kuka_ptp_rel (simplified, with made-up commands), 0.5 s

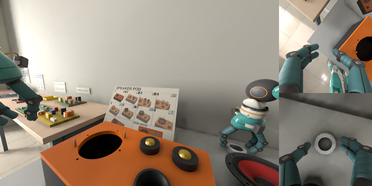R joints 64 60 -61 76 -106 69 -53, 575 -350 28, 21 -1 -98, -11 -99 -1, 75, tips 0 -46 145, 12 46 147, -12 46 147. L joints 67 95 -51 133 -96 81 -19, 388 325 205, 29 7 -95, 22 -97 0, 35, tips 0 27 146, 12 -25 147, -12 -25 147. Torso joints 480. Base. Camera 200 9 293, 98 9 -15, 10 -100 0

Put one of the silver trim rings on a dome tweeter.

R: PTP_REL {A1 -0.27, A2 -0.42, A3 -0.19, A4 -0.51, A5 -0.24, A6 -0.50, A7 -0.10}
R: GRIP(64.4)
R: SET_thumb({thumb_x 0.0, thumb_y 9.3, thumb_z 0.0})
R: SET_index({index_x 0.0, index_y -8.7, index_z 0.0})
R: SET_middle({middle_x 0.0, middle_y -8.4, middle_z 0.0})
L: GRIP(34.3)
